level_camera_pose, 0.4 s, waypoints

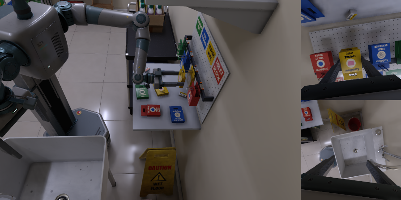R -349 568 286, 0 100 0, -29 0 -96, 128. L 234 779 798, 100 0 6, -6 0 100, 78. Base. Camera 974, 5 78 62, 100 -7 0
R413642322500600500471500404128 L559695450600500506494500600078 B500500500

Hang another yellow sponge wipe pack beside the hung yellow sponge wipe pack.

L567695450600500506494500600075
